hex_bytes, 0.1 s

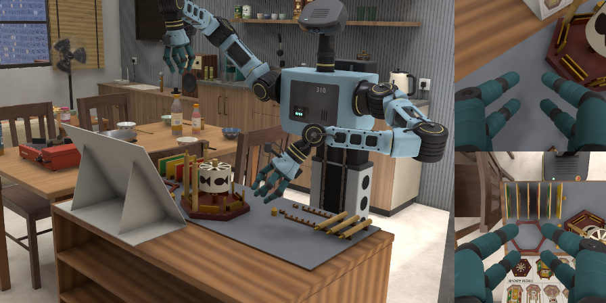R -157 171 1759, 12 98 13, 73 0 -69, 24, tips 19 -20 131, 19 20 131, -19 20 131, -19 -20 131. L 105 478 1365, -63 77 -2, -14 -9 99, 24, tips 19 20 131, 19 -20 131, -19 -20 131, -19 20 131. Base. Camera 590, 0 25 97, 100 -2 0

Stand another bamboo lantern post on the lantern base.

8028047FF800800800C928008008008008008008008008008008008007507AF7A987875B798C9D800800800800800800800800800800800800800800800
